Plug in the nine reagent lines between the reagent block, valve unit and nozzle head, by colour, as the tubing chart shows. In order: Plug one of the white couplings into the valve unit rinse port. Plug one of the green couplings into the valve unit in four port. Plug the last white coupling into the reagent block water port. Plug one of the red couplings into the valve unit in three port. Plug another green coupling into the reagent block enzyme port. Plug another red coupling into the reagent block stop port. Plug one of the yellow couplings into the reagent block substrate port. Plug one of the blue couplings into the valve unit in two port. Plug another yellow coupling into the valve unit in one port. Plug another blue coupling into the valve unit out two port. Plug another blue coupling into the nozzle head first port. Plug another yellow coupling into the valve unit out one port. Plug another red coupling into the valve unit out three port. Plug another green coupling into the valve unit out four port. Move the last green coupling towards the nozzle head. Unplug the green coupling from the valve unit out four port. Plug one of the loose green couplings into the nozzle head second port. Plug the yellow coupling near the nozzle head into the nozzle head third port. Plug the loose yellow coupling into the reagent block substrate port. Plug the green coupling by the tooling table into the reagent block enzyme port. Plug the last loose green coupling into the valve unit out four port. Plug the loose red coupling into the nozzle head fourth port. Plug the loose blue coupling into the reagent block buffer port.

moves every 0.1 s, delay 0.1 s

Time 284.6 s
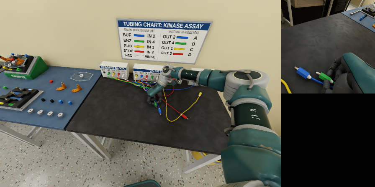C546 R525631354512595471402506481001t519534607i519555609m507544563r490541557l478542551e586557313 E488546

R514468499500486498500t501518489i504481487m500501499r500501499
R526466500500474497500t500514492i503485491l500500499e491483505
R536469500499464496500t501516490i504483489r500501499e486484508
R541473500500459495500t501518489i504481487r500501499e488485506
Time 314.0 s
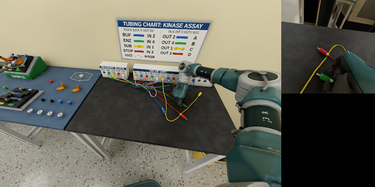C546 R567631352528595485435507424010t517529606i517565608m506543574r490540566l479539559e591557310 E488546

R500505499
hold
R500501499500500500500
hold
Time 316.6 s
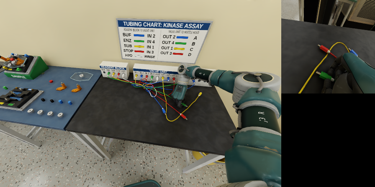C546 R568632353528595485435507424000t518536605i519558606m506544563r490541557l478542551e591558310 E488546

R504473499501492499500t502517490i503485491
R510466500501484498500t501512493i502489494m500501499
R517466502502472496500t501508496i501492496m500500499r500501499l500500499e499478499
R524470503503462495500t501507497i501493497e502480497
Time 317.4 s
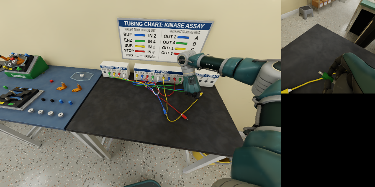C546 R584610357532592522517518403002t517534606i518558607m506545562r490543555l478542550e599544302 E488546

R534494502506457498500t503516491i503486491
R531498503507457500500t502514493i502488494l501500500
R527502505506457501500t502515492i503487493
R521505504505465501500t499499503i499500504m500498512r500497510l501497509
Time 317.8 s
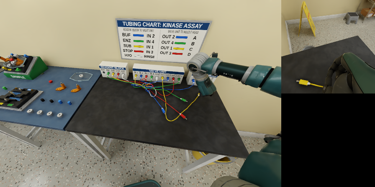C546 R596609360510589545570525434000t518541604i520552605m506545563r490543556l478542551e612546287 E488546

R510504502503482500500t499502502i499499502
Rt501504498i501496499m500499508r500498507l501498506
R498499500t502514491i503487491m500501499r500500499l500501499
Rt502514491m500500497r500500497l501501497
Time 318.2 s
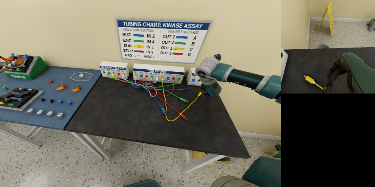C546 R599611361503588548580527446000t518541606i520551607m506543573r490540564l479539558e615548282 E488546

Rt501509495i501492496m500500497r500500497
R498499499501502501500t501506496i501495497m500500498
R492497501502509504500t501500498i500501499m499500500r500500501l501500500
R484496503504517506500t500491500i498509500m500500503r500500502l500500502
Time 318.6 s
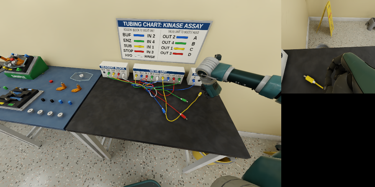C546 R597610361504587549576529442000t517541606i520552607m506543570r490540562l479540556e614548283 E488546

R476495505505527508500t500487501i499514501m500500505l500500503
R471497506506534508500i498512501r500500502l500500502
R468499507504538506500r500500502l500500502
R467503508501539504500t500498500r500500502l500499501e469494537
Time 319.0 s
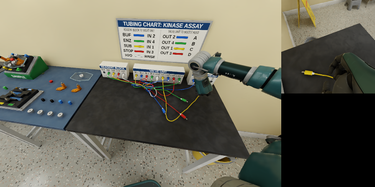C546 R587609364518584550539541418010t517529607i518566608m506543575r490540565l479540559e607546294 E488546

R466506509498540503500i499500500e465497537
R467510509494540502500i500499500e460503538
R469513508489539503500t500501500
R470515508487537505500i500499500
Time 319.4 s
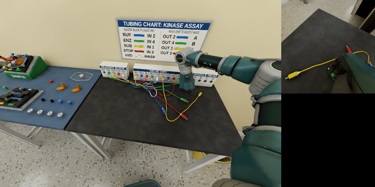C546 R574613367539589525485533407011t517528606i518565608m506543575r490540566l479539560e590546310 E488546

R473517507486534507500
R478516505486529509500
R484513503489521508500
R489509502493514506500
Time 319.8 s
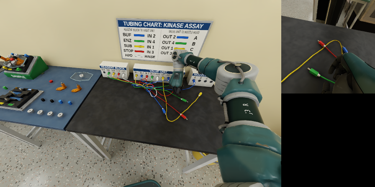C546 R564620369532594490444510418010t517529606i518565608m506543575r490540566l479539560e575556319 E488546

R495504500497507503500
hold
hold
R499499498
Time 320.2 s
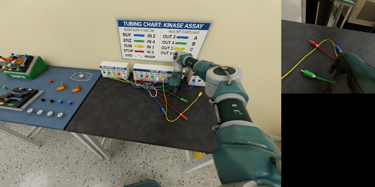C546 R563622369528595486439506421010t517529606i518565608m506543575r490540566l479539560e572559320 E488546

R501500496
R508503491
R516507485500499500500
R521512481
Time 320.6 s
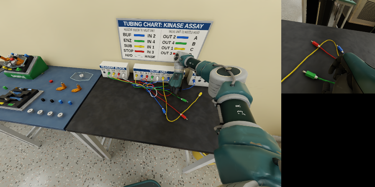C546 R566623366529595486439507421010t517529606i518565608m506543575r490540566l479539559e577558318 E488546

R519516481500499500500
R510517488
R502516495
R499513499
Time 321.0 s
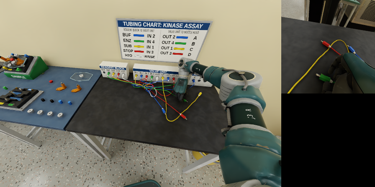C546 R571631362529595486440506420010t517529606i518565608m506543575r490540566l479539559e582561315 E488546

R499509499
hold
hold
R500502499i500500501
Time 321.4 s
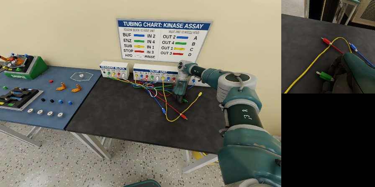C546 R572633362529595486440506420010t517529606i518564607m506543575r490540566l479539559e582562315 E488546

Rt500504500i500496501
Rt500504500
R500503499t500504500i500496501
Ri500496501
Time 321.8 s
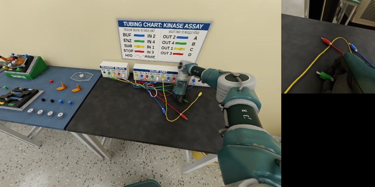C546 R572633362528595486440506420004t517533607i518561607m506543575r490540566l479539559e582562316 E488546

Rt500497500i500501501
Rt501505497i501495498m500500498r500500499l500500499
Rt502514492i503488493m500500497r500500497l500500497
Rt502520489i503483491m500500497l501500497
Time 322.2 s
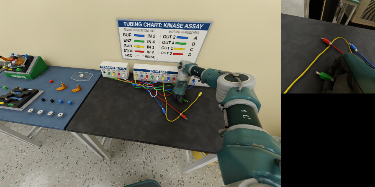C546 R572633362528595486440506420001t518534605i520558605m506543573r490540565l479539558e582563316 E488546

Ri502485492m500500497r500500497l501501497
Rt502518490i501484492m500500497r500500497l501501497
Ri502483491m500500497
R498501499t503518489m500500497r500500497l500500498
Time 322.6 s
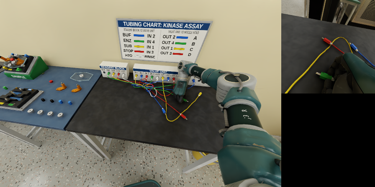C546 R572633362528595486440506420000t517535605i519558606m506543569r490540561l479540555e582562316 E488546

R498499499m500500497l500500498
R499496498501500500500m500500497r500501497l500500498
R499492498
R499489498t502515491i502486492m500500497r500501498l500501498
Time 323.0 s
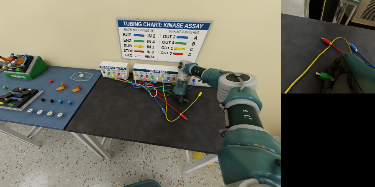C546 R571632362528595487440507420000t517536605i519558606m506543565r490541558l479540552e583561315 E488546

Rt501510495i501490495r499501498
Rt501507496i500493496m500501498
R499499499r499501499l500501499
Rm500502499r500502499
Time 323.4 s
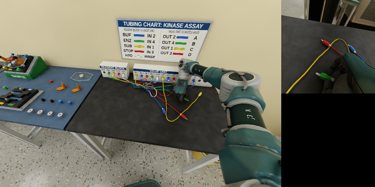C546 R571630362528595487440507420001t517535606i519558606m506544563r490542556l478541551e583561315 E488546

R499498498
R500492498
R500484499500499500500
R503475499501493499500
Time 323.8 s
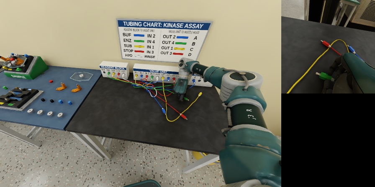C546 R572627362528595487441507420002t517534606i519558606m506546562r490543555l478542550e584559314 E488546

R508470498501485498500
R516472497502473496500
R522477497503463495500
R526482497504459495500e517481487
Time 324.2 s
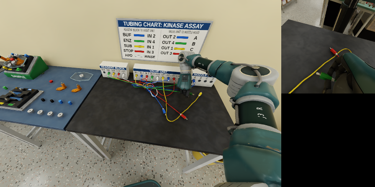C546 R578616362535594502474512404002t516535606i519558606m506546562r490543555l478542550e588552312 E488546

R528485496505459496500t502509495i501492496l500500501e523483482
R530489496505458497500t503511494i502490495e528487476
R531492496505458498500t504513493i503488494e532491470
R531496496506458499500t504515492i503486492
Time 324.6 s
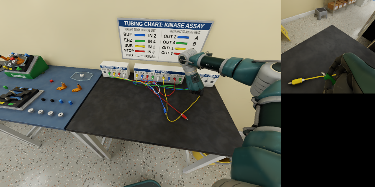C546 R589611363529591530535519408000t517539603i521553604m506546562r490543555l478542551e600545302 E488546

R529500497506458500500t503514493i501488493
R525503499506458501500t502514492i499488493
R518503499505466501500t500498504i499500504m500498512r500497511l501497509
R508501499503483501500t501500504i500499503
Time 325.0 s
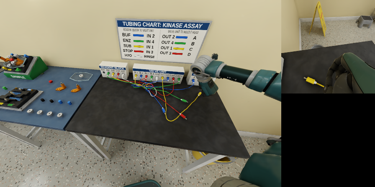C546 R599612363505588547578526444000t517542604i520551606m506544565r490542558l478540553e613548285 E488546

R501500499501496500500t501502503
Rt502507497i501493496m500500502r500500501l500500501
Rt501508495i501492495m500500497r500500497l501500497
R500499498500500500500t500503498i500496498l501501497
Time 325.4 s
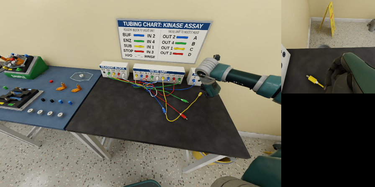C546 R600612363503588548580527447000t517541607i519551608m506543573r490540565l479539559e615549283 E488546

Rt501502499i501498499m500500497r500500497l501501497
R499499499m500500497r500500497l500500498
R499499499t501502498l500500498
R493497499499506499500t500500499i500500499r500500499l500500499
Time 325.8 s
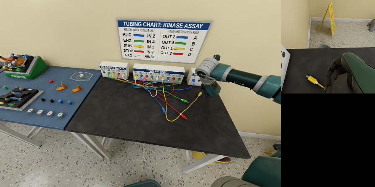C546 R600612363503588548581527447000t517541607i520552608m506544569r490540561l479539555e615549283 E488546

R486494500498516499500t500494500i499506500m500500503r500500502l500500502
R475493503496527499500t500489502i498512500m500500505r500500504l500500502
R468494505495536499500t500489500i498512500m500500505r500500504
R462497506494541499500t500493500r500500502l500500502
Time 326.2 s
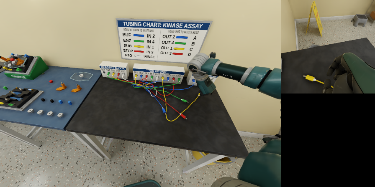C546 R591610364520590539557522421006t517531607i518562608m506543573r490540564l478539557e604546297 E488546

R461501505493543500500t500497499r500500502e454500543
R462507504493543502500e454502537
R463511504494544503500t501500500i500499500l501500502e456509532
R464516505495543503500t500501500e460519526
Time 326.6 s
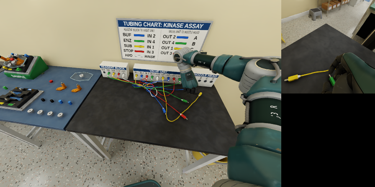C546 R576612365535593511497513401011t517529606i518565608m506543574r490540566l479539559e585547313 E488546

R466520505496540504500e466523520
R472520503497533504500
R480515501499524503500
R489509500500514502500
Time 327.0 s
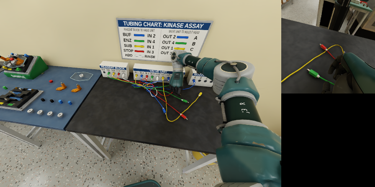C546 R564620367531594489450507414009t517529606i518564608m506543574r490540566l479539560e575555319 E488546

R496503499
hold
hold
R508503493
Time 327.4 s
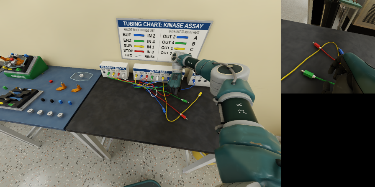C546 R563621367530595488446506416009t517529606i518564608m506543574r490540566l479539560e574556319 E488546

R516508487
R522512483500501501500
R521515483
R514517488
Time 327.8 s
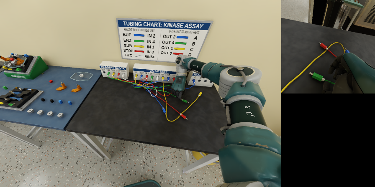C546 R571626361529595488445506417009t517529606i518564608m506543574r490540566l479539560e583557315 E488546

R504517495
R499513499
R499509499
R500505498
